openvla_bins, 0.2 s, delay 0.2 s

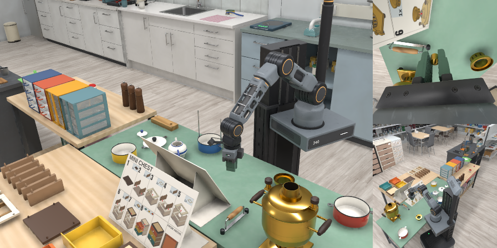R 193 183 1621, 6 89 45, 40 -44 81, 15. Base. Camera 1816, -6 -89 -45

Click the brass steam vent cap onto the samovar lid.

147 123 103 126 101 115 1 128 128 128
